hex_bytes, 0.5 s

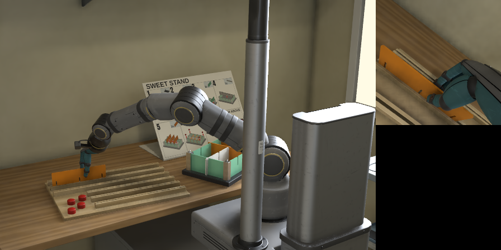R -335 695 1670, -16 98 -7, -42 0 91, 3, tips 13 30 104, 18 46 105, 3 45 105. Base. Camera 1597, 0 30 95, 100 0 0

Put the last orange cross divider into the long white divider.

81D80575B800800800FFF80C8937DA7F27C77E37FF7D97F3800800800
